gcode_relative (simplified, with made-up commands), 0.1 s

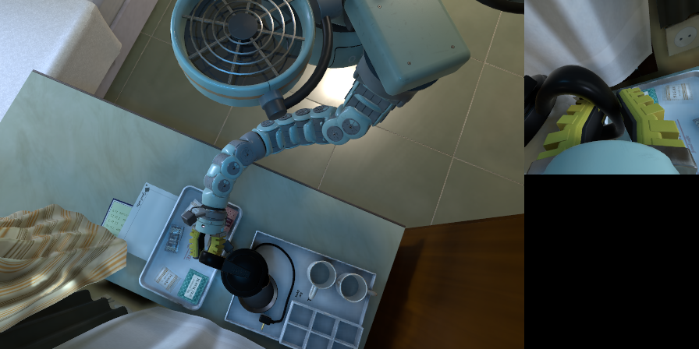R 435 -507 172, 80 -53 -28, -60 -74 -31, 13. Camera 468 -370 1074, -19 8 -98, 37 93 0

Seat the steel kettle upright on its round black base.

G91 G1 X17.5 Y0.4 Z-2.9 A-0.1 B0.1 C0.3 S9.4
